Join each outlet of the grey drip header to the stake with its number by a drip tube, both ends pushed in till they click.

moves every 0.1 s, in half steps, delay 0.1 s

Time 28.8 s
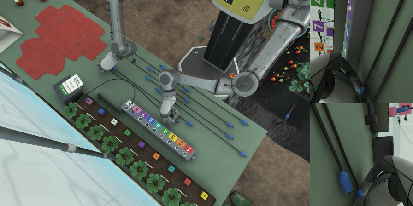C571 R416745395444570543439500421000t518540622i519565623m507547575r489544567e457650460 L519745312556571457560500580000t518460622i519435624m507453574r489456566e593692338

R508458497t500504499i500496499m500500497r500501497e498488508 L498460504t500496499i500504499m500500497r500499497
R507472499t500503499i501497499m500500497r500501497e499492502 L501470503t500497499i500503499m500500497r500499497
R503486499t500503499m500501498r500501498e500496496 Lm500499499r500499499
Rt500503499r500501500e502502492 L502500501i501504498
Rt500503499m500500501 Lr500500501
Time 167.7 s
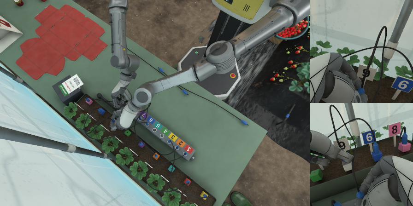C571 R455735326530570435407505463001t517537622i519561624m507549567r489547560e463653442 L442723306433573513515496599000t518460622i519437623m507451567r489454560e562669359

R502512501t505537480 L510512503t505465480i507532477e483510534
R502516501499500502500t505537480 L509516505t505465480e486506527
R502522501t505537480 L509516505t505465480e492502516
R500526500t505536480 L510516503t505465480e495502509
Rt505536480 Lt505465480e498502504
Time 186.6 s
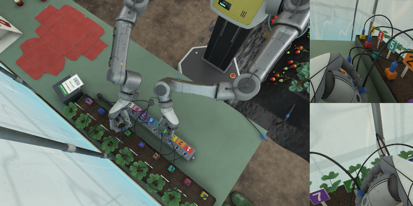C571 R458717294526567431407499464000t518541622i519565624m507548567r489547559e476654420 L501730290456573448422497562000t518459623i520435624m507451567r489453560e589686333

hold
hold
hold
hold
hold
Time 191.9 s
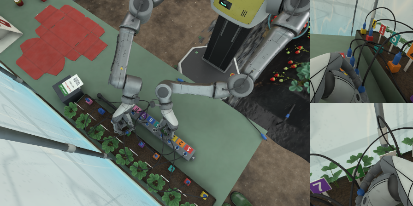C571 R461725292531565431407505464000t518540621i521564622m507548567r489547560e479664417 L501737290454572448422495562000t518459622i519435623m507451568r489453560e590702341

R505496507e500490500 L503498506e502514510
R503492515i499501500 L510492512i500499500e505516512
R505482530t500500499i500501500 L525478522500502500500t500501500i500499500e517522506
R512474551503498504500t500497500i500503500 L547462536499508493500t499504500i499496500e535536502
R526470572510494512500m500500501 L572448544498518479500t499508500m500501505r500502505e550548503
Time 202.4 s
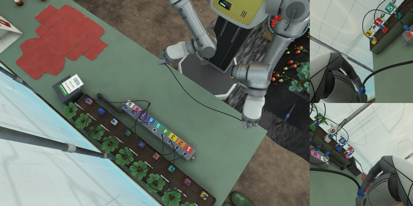C571 R503702371454588510414459470000t518541622i519565623m507549567r489547560e504604412 L590704294518593469535523591000t518460622i519436623m507452568r489454560e622735354

R465432415463518492500t501515494i502485493r500500501 L420432436513498531500t503474487
R463444406463518492500t501518492i502483491 L415440434511496531500t503474487
R464454400465516493500t502520491i504480490 L411450432511496531500t503474487
R466462397465516493500t502523489i504478488 L409460428511498531500t503474487e448438471
R469470394463516492500t502525487i505476486 L406468429511498531500t503474487e474440464
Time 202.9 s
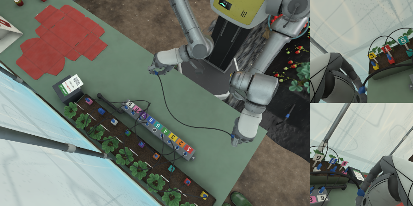C571 R494687345461591489408460498000t518541622i518565623m507549567r489547560e503604413 L566689277492598483527518594000t518460622i519436623m507452568r489454560e601716344

R472476393463518492500t502525487 L406472429510498532500t503474487e476442467
R480484391465516493500t502525488 L405476431512496533500t503474487e466442478
R488494388464516495500t502525488 L401478435512496533500t503474487e472442476
R497516393463516494500t502525487 L398486441510496532500t503474487e478444477
R512544403463516492500t502525487 L395496446510496532500t503474487e471448487
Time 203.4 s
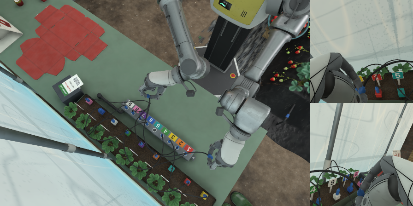C571 R487682314463587468408470525000t518541622i519564623m507549567r489547560e510618401 L539683259466594496521512597000t518460622i519436623m507452568r489454560e594700336

R519572424463516492500t502525487 L395514459510498532500t503474487e473460495
R518598448463516494500t502525487 L396538475512496533500t503474487e482480500
R515616472463518494500t502525487 L414568487512496533500t503474487e497510505
R514624487465516493500t502525487 L438598497511496531500t503474487e514540512
R511624497470514493500t502525487 L465616502510496528500t503474487e535560511
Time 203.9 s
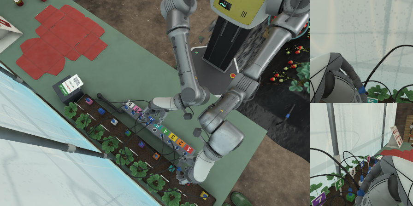C571 R490704297462576447412488547000t518541622i519564623m507549567r489547560e520642390 L512693251442581507517504599000t518460622i519436623m507452568r489454560e591698337

R510622503476512494500t502525487 L484626505508496524500t503474487e537566515
R509600505484508496500t502525487 L497606505505498516500t503474487
R505564507t502525487 L501570507t503474487
R501530507t503525487 L503532508t503474487
Rt502520491i503481490r500500499 Lt502479490i503518490m500499499r500499499
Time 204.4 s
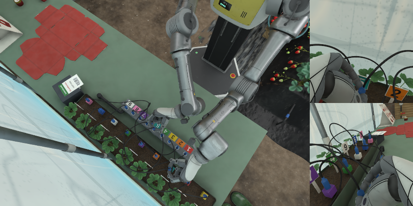C571 R492729296460569439416498554000t518541622i519564623m507549567r489547560e524659389 L508718251431571510515500599000t518460622i519436623m507452568r489454560e597710341

Rt501514494i502487494m500501499r500500498 Lt501485494i502513494m500499498
R500498504t501511496i501490496r500500499 Lt501488495i500510495
R500498504t501511496 Lt501489496m500501500
Rt501512496i501489495m500499501r500500501 Lt502488495
Rt501512495
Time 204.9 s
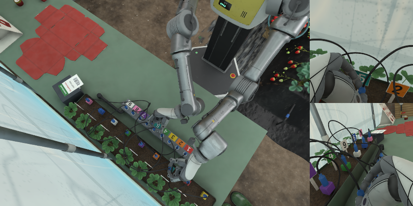C571 R492730296460569439416498554000t518541622i519565624m507550566r489547559e524659389 L509719252431571510515500599000t518460622i519435624m507451567r489453559e597710341

R499496506
hold
hold
hold
Rt501512495
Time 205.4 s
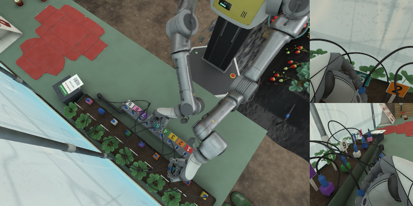C571 R492730296460569439416498554000t518541622i519565624m507549567r489547560e523659389 L509719252431571510515500599000t518460622i519435624m507452567r489453559e597710341

Rt501512495
Rt501512495
Rt501512495 L501498503502500501500
Rt501512495 L500502504506500501500
Rt501512495 L501506507508500502500
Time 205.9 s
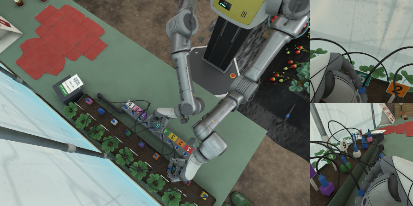C571 R492730296460569439416498554000t518541622i519565624m507549567r489547560e524659389 L509719252430571512515498599000t518460622i519435624m507452567r489453559e597710341

Rt501512495 L501508507
Rt501511495 L503506504
Rt501511495 L505502503
Rt501512496 L511498501
Rt501512496 L513496500
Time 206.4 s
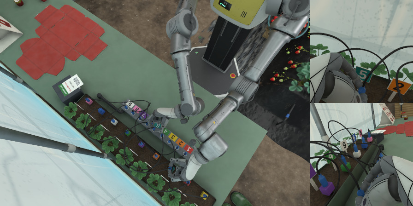C571 R492730296460569439416498554000t518540622i519565624m507549567r489547560e524659389 L510721252430570513515496599000t518460622i519435624m507452567r489453559e598711341

Rt501512496 L514496498
R500496504t501512495 L514496498
Rt501512495 L516498499
Rt501512495 L513498500
Rt501512495 L511498501
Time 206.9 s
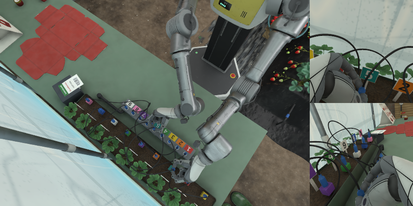C571 R492730296460569439416498554000t518541622i519565624m507549567r489547560e523658389 L514721251430570513515496599000t518460622i519435624m507452567r489453559e600712340

Rt501512495 L506498501
Rt501512496
Rt501512496 L495494504
Rt501512495 L490492506
Rt501512495 L486492509
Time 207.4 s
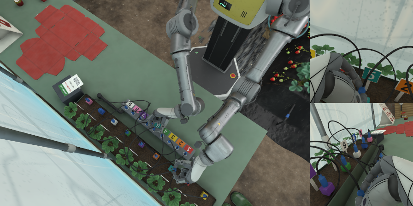C571 R492730296460569439416498554000t518541622i519565624m507549567r489547560e523658389 L514720251430570513515496599000t518460622i519435624m507452567r489453559e600711340

R502500505497500501500t501512495 L486494509
R502506505493500501500t501512495 L490496506
R502512505489500499500t501512495 L493496505
R502508505t501512495
Rt501512496
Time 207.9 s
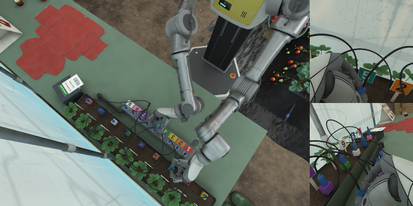C571 R492732296460565436416501554000t518541622i519565624m507549567r489547560e523659389 L511720252430570513515496599000t518460622i519435624m507452567r489453559e598711341

Rt501512496
R500498504t501512495
Rt501512495
Rt501512495
Rt501512495
Rt501512495
Rt501512495
Rt501512496
Rt501512496
Rt501512495
R499498502t501512495 L501496503
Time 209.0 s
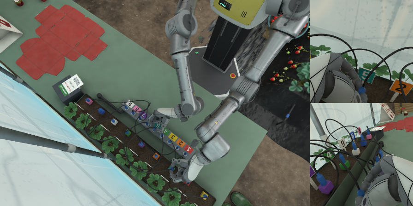C571 R492732297460565436416501554000t518541622i519565624m507549567r489547560e523659389 L511720252430570513515496599000t518460622i519435624m507452567r489453559e598711341

R497498501499498502500t501512495
R498502504t501512495 L501498503498500499500
R498504504t501512495 L500504504
R500508504t501512495 L498508504
R501508503t501512495 L499508502
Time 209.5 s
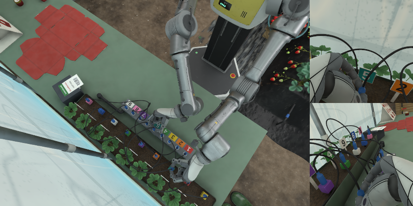C571 R492733296460565435415501553000t518541622i519565624m507549567r489547560e523661389 L511721252430571513515497599000t518460622i519435624m507452567r489453559e599711341

R498508504t501512496 L501508503
R498512504t501513495i503487494e501530503 L501514503
Rt501516493i503485492 L499514502t503486494i501513493m500500501r500500501
R498510504t502518492i503483491 Lt501483493i502517491
Rt502521491i503481489 Lt502481492i504519490
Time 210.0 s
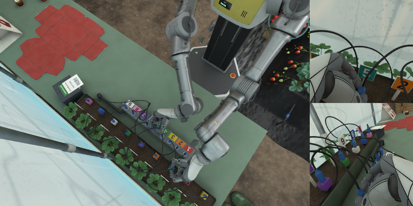C571 R492735296460565435415501553000t518541622i520565623m507549567r489547560e523664389 L511722252430570512515497599000t518460621i519436623m507452567r489453560e599711341

Rt502523490i503479488 Lt502478491i504521489
Rt503525488i504477486 Lt503476489i505523487
Rt503526488 Lt503474488i505524486
Rt503526488 Lt503474488
Rt503526488i504477487 Lt503474488
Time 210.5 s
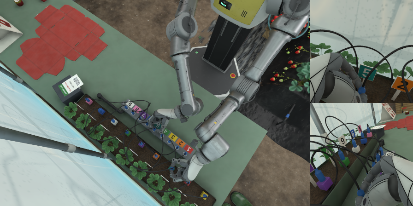C571 R492735296460565435415501553000t518541622i519564623m507549567r489547560e523664389 L511722252430570512515497599000t518460621i519436623m507452568r489453560e599711341

Rt503525488 Lt503474488
Rt503525487 Lt503474488
R496504503499500497500t504533481i506471480 Lt503474488
R495504504497500496500t504534480i506469479 Lt503474488
R495506504497500496500t505534480 Lt503474488
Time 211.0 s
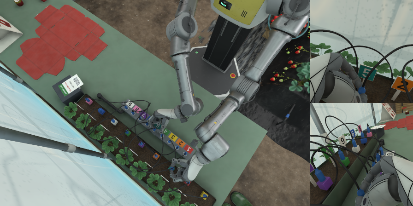C571 R492735296461565435415502553000t518541621i519564623m507549567r489547560e522663389 L511722252430570512515497599000t518460621i519436623m507452568r489453560e599711341

R495510504t505535480i507469478 Lt503474488
R497516505t505534480 Lt503474488
R497520505t505534480 Lt503474488
R498524504t505535480 Lt503474488
R498526504t504534480 Lt503474488
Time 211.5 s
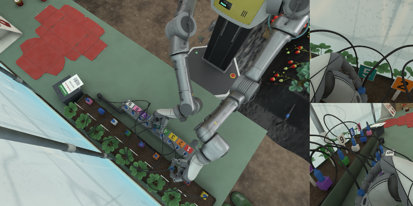C571 R492736296461564434415504553000t518541621i519564622m507549567r489547560e522665389 L511722252430570512515497599000t518460621i519436623m507452568r489453560e599711341

R497522505t504534480i507469478 Lt503474488
Rt505534481 Lt503474488
Rt505534481 Lt503474488
Rt505534481 Lt503474488
Rt505534481 Lt503474488
Rt505534481 Lt503474488
Rt504533482i506470479 Lt503474488
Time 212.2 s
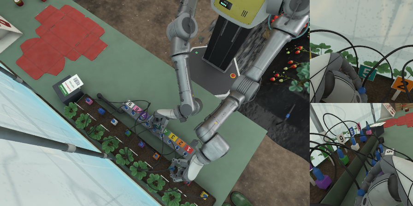C571 R492737296461564434416503553000t518541621i519564622m507549567r489547560e523665389 L511722252430570512515497599000t518460621i519436623m507452568r489453560e598711341

R497514505t502517493i503484492 Lt503474488
R500504504500500500500t500501500i500499500 Lt503474488
R502498505499500502500t500499500i499501500 Lt503474488
Ri499501500 Lt503474488
R508490511t500500499i500501500 Lt503474488
R517476520t500499500i500502500 Lt503474488
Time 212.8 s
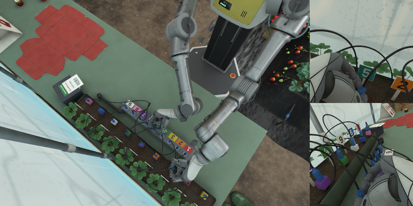C571 R492736297460564434416503554003t518538622i519566623m507549567r489547560e522664390 L511722252430570512515497599000t518460622i519436623m507452568r489453560e598711341

R524452519500488500500t499497500i499503500e461448509 Lt503474488
R530430511502472501500t499495500m500499503r500499503 Lt503474488
R530422499504460500500t499495500m500499506r500497506 Lt503474488
R525430486506452501500m500500507r500497507 Lt503474488
R523440473506448501500t500498501m500500507r500498507 Lt503474488
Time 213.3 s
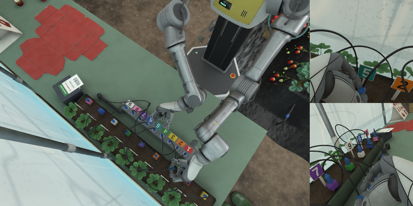C571 R500722298475565428406501534009t517533621i518569623m507547572r489545565e510644394 L511722252430570512515497599000t518460622i519436623m507452568r489453560e599711341

R524450463504446500500m500500506 Lt503474488
R526458455504446500500m500500502r500500503 Lt503474488
R525466448504446500500m500500502 Lt503474488
R524476440506446501500m500500502r500500501 Lt503474488
R523486438504446502500 Lt503474488
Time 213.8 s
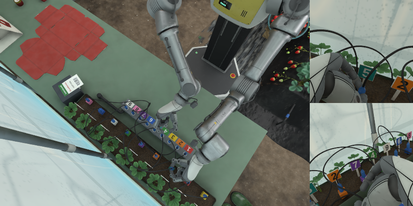C571 R508711286510569428401500486010t517532622i518570623m507547578r489544571e504638398 L511722252430570512515497599000t518460622i519436623m507452568r489453560e599711341

R528504433502452501500 Lt503474488
R531528431500464500500m500500501 Lt503474488
R528540445500478500500 Lt503474488
R517538471 Lt503474488
R507530490 Lt503474488
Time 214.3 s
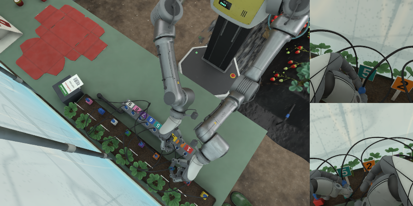C571 R516716270531571437411500455010t517532622i518570623m507547580r489544571e510652394 L511722252430570512515497599000t518460622i519437623m507452568r489453560e599711341

R503526499 Lt503474488
R501522503 Lt503474488
R503514504 Lt503474488
R507506504 Lt503474488
R511502506 Lt503474488
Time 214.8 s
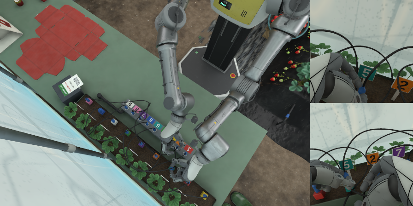C571 R517721269531571437411499455010t517532622i518570623m507547580r489544571e512655393 L511722252430570512515497599000t518460622i519436623m507452568r489453560e599711341

R515500506 Lt503474488
R520500506 Lt503474488
R517498506i500500501 Lt503474488
Lt503474488
Lt503474488
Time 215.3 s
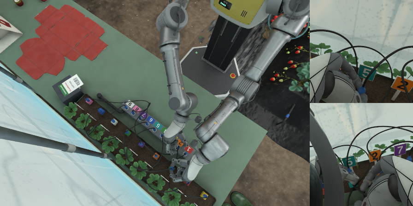C571 R521721270531571436411499455010t517532622i518570624m507547580r489544571e513654392 L511722252430570512515497599000t518460622i519436623m507452568r489453560e599711341

Lt503474488
Lt503474488
R501500503i499499499 Lt503474488
Lt503474488
Ri500498499 Lt503474488
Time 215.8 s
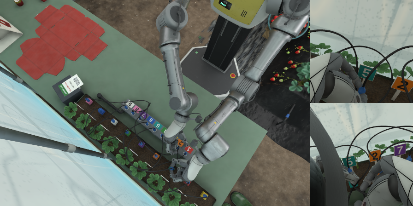C571 R521721270531571437411499455010t517532622i518570624m507547580r489544571e513654392 L511722252430570512515497599000t518460622i519436623m507452568r489453560e599711341

Lt503474488
Lt503474488
R501500503500498500500 Lt503474488
R505500503500492500500 Lt503474488
R509500500500486500500 Lt503474488
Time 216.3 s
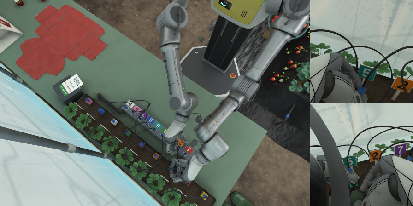C571 R521722270532571437411499454010t517532622i518569623m507547580r489544571e512655393 L511722252430570512515497599000t518460622i519436623m507452568r489453560e599711341

R510500498500484500500 Lt503474488
R510500498498484499500 Lt503474488
R511502501498484499500 Lt503474488
R509500500500486500500i499500500 Lt503474488
Lt503474488
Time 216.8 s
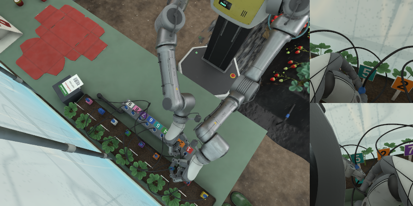C571 R524722269540571442419499442010t517532622i518569623m507547580r489544571e510659394 L511722252430570512515497599000t518460622i519436623m507452568r489453560e599711341

Lt503474488
R502498505498500499500 Lt503474488
Lt503474488
Lt503474488
Lt503474488
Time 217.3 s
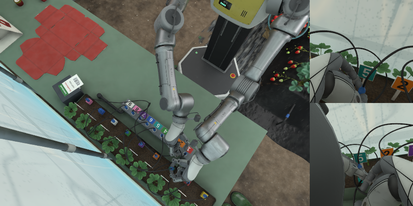C571 R524722269542571443420499440010t517532622i518570624m507547580r489544571e510659394 L511722252430570512515497599000t518460622i519436623m507452568r489453560e599711341

Lt504467482i506529479
L501508503503500499500t505465481i507531478
L501510503504500497500t505465480i507531477
L500516500t505465480
L502522501t505465480
L501526503t505465480
Ri500499501 L501532503t505465480
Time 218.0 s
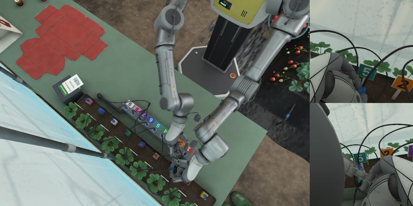C571 R524722269542571443420499440010t517532622i518570624m507547580r489544571e510659394 L511723252430571513515496599000t518460621i519436623m507452568r489453560e598710341

L502538501t505465480
L502538501t505466481
Lt505466481
Ri500500499 Lt505465481i507531479
Lt505466481
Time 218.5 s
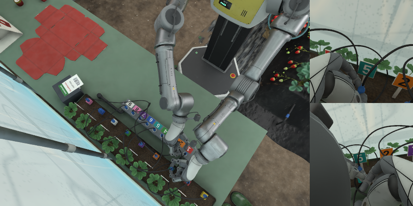C571 R525722269542571443420499440010t517532622i518570624m507547580r489544571e510659394 L511725252430570513515497599000t518460621i519436622m507452568r489453560e598711341

Lt505466481
Lt505466481
Lt505466481
R499498502 L504522502t504467482i506530480r500501500
R495490506 L504508502501500498500t502480491i504520490m500501504r500502503
R488482510 L503498504t499498499i500503499m500501509r500503507
R485472515 L504498505t499508501i499494502m500499509r500500508
R487464520 L511494506t499508501i499493502m500499505r500501506
R490458528 L527482509t499508501i499493502m500500502r500501504
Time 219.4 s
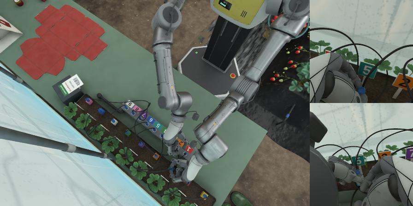C571 R522718270542571443420499441010t517532622i518570624m507547580r489544571e505654396 L511725251431571513515496599005t517464622i518433623m507452577r489455568e599712341

R491456543 L548464516t500503500i500498500m500500502
R495448563 L570450530
R496448581 L584442543t500499500i500501500m500501502r500500501
R499454594 L586440556
R501466598 L585444562
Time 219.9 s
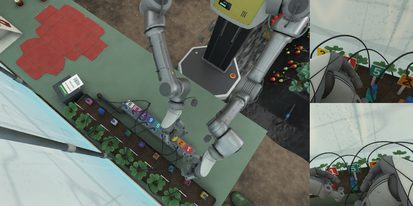C571 R520706285541570442419499441010t517532622i518570624m507547580r489544571e492636407 L528714258430571512514497599011t517469622i518430624m507453580r489456571e609721344

R505474599 L586452565
R507482600 L589458566e549534510
R509484599 L591460567502502501500
R509486599e461476554 L593464568
R509490599e464478553 L591466567
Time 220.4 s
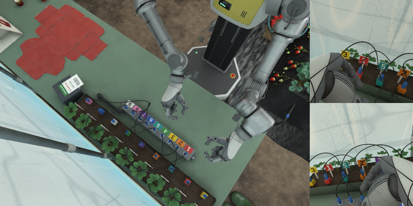C571 R522699310541570442419499441010t517532622i518570624m507547580r489544571e479628423 L551702275430570512514497599011t517468622i518430624m507453580r489456571e622731348

R510494590e469486547 L583472561
R507498564e478492534 L558482544
R504500536 L532490525
R502500514 L512496511
hold
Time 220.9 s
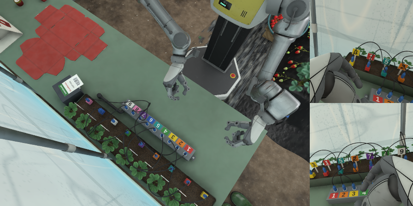C571 R523698327542570442420499441010t517532622i518570624m507547580r489544571e474625431 L567698286430570512514497599011t517468622i518430624m507453580r489456571e628734350

hold
hold
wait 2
R501500503
hold
hold
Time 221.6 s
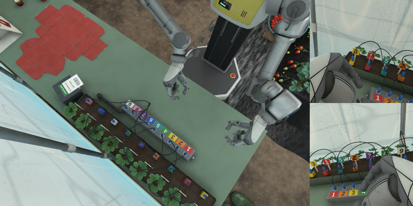C571 R523698327542571443420499440010t517532622i518570624m507547580r489544571e474625431 L567698286430570513515496599011t517468622i518430624m507453580r489456571e628734350

hold
hold
hold
hold
hold
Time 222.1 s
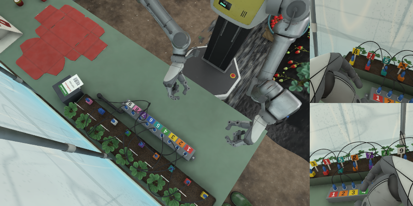C571 R523698327542571443420499440010t517532622i518570624m507547580r489544571e474625431 L567698286430570513515496599011t517468622i518430624m507453580r489456571e628734350

hold
hold
hold
hold
hold
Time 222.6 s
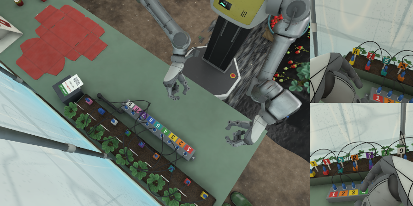C571 R523698327542571443420499440010t517532622i518570624m507547580r489544571e474625431 L567698286430570513515496599011t517468622i518430624m507453580r489456571e628734350

done
